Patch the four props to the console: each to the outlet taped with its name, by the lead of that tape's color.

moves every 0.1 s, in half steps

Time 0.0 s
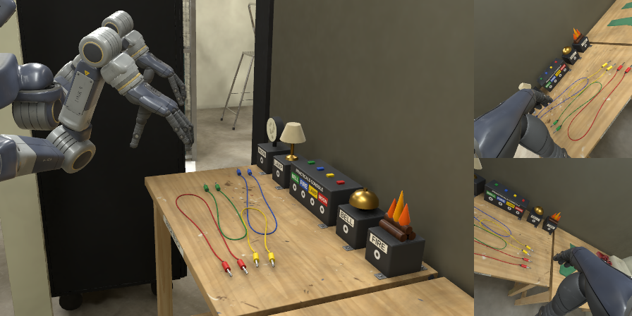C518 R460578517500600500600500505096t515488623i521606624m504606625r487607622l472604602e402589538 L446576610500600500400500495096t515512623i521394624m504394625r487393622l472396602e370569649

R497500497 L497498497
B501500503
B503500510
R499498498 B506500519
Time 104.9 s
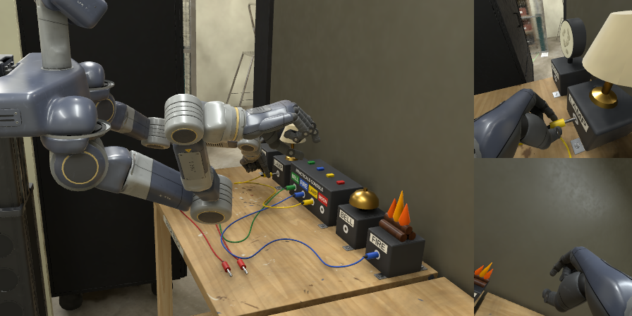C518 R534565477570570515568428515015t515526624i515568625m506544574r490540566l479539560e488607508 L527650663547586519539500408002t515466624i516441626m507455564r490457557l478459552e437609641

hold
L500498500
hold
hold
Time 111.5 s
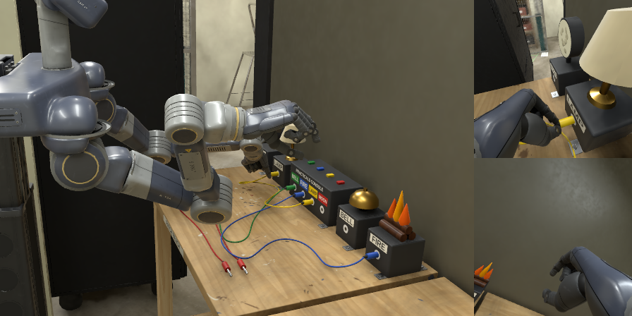C518 R534565477570570515568428515015t515526624i515568625m506544574r490540566l479539560e488607508 L528651663547586519539500408000t515463625i518448626m506455562r490457556l478458551e437619634

Le505536459
Le507534458
Le509530458
Le511528457
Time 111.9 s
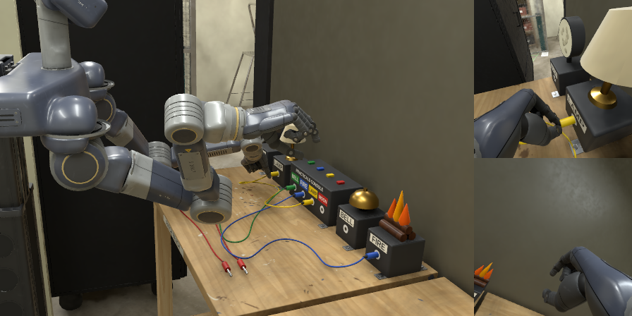C518 R534565477570570515568428515015t515526624i515568625m506544574r490540566l479539560e488607508 L528651663547586519539500408000t516464625i519448626m506455562r490457556l478458551e438626625

Le511524457
Le513522456
Le512518459
L499498496t500490496i499510496m500501503r500501502l500501501
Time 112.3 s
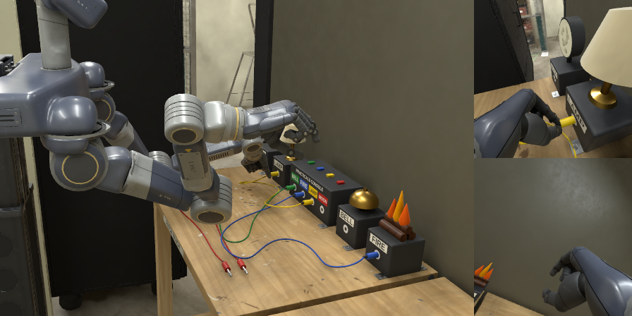C518 R534565477570570515568428515015t515526624i515568625m506544574r490540566l479539560e488607508 L528651663547586519539500408000t516464625i519448626m506455562r490457556l478458551e440631617

Lt500501498i498497499m500502507r500503506l501501503
L497496497t500509499i497486500m500501507r500503509l501503506
R496500501 L494496496t500510499i497481500m500501508l501502507
R490508517501500504500 L495494498i498485498m500500506
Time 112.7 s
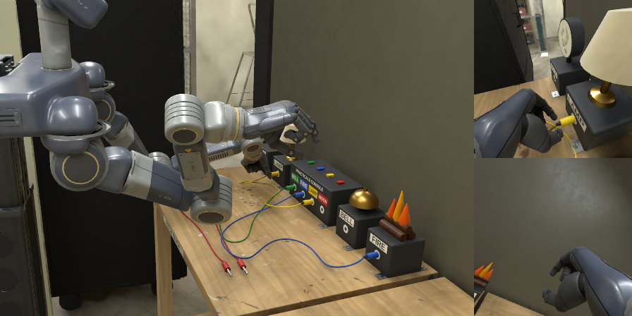C518 R534565478570570515568428515015t515526624i515568625m506544574r490540566l479539560e488607508 L528650663547586519538500408011t515472624i515434626m506457571r490460564l479461557e440632616

R484518536503498507500 L496496500i499495499m500501503r500500502
R478530563504496511500 L493492499t500501501i500501500m500500502l500500501
R472540582505496513500 L490486497r500500501l500500501
R467542591506496515500e433546553 L480468493
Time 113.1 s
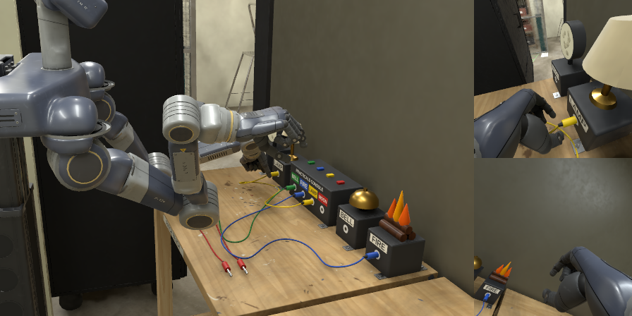C518 R529573493563575519574434514015t515526624i515568625m506544574r490540566l479539560e480614516 L526648663547586520539500408015t515474625i515432626m506457574r490460566l479461559e440632616

R465544591507498517500e427544549 L469450487503502501500
R465544591505496517500e424546537 L465436482509510501500
R467544591504496516500e422546527 L468430478513518501500
R467544591507496517500 L475432475518526502500
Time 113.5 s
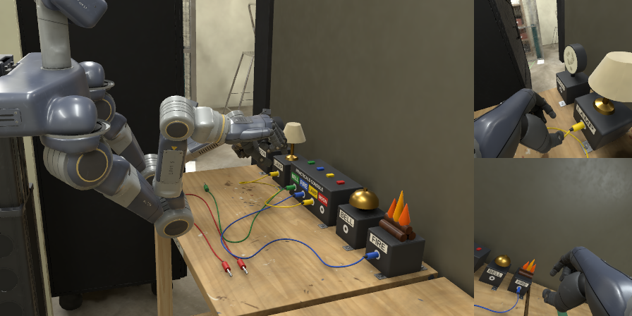C518 R522583513553581524581443513015t515526624i515568625m506544574r490540566l479539560e463623524 L520634659549585521529507405014t515474625i515432626m506457574r490460566l479461560e436634616

R467544591507496517500 L480442476520530503500
R467544591507496517500 L482444477523530504500
R468546592507496517500 L482442477522530502500
R470546592507496517500 L482442477522530502500
